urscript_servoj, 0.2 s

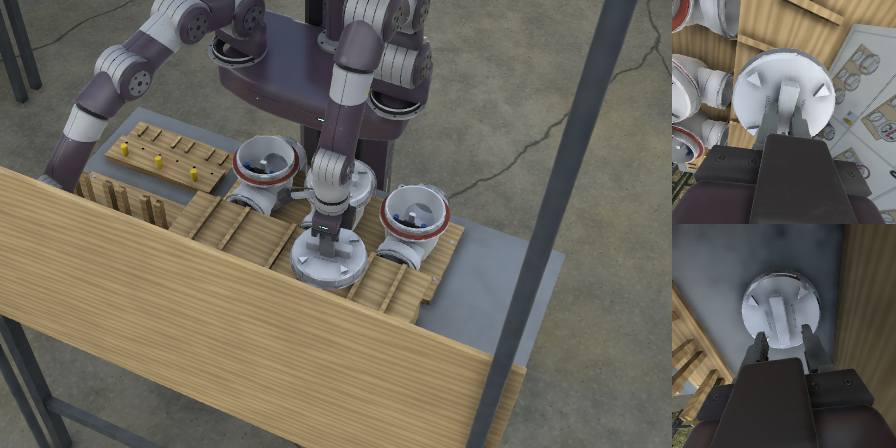R joints 16 69 25 41 0 45 -106, 562 -330 92, -1 0 -100, 100 0 -1, 49. L joints 0 14 36 103 0 25 98, 401 188 248, 1 0 -100, 99 13 1, 20. Torso joints 832. Base. Camera 1396 601 1559, -61 -24 -76, -40 91 3
servoj([0.2758, 1.2031, 0.4352, 0.7164, 0.0039, 0.7924, -1.8515]) # right
rq_move(121) # right
servoj([-0.0011, 0.2521, 0.6358, 1.7955, 0.0010, 0.4445, 1.7047]) # left
rq_move(202) # left
set_torso([0.832])
set_base([0.000, 0.000, 0.0000])

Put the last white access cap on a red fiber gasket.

servoj([0.2773, 1.2655, 0.4226, 0.6837, 0.0040, 0.7774, -1.8531]) # right
rq_move(134) # right
servoj([-0.0012, 0.2512, 0.6351, 1.7957, 0.0009, 0.4458, 1.7049]) # left
rq_move(254) # left
set_base([0.000, 0.000, -0.0001])
